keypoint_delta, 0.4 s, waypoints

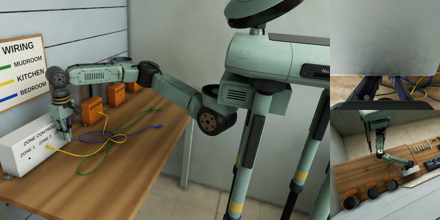R -369 530 837, 2 100 0, 33 -1 94, 10. Base. Camera 1432, 2 43 90, 100 -5 0

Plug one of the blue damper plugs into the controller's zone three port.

R494501502497500511491501491 B500500500
